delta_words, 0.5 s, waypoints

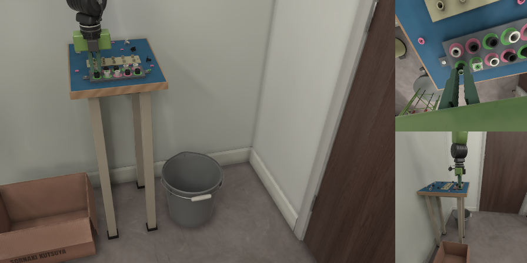R -315 573 1123, 0 100 0, 96 0 28, 12. Camera 1401, 2 58 81, 100 -4 0

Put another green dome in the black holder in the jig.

R down 4 near 1 open 5
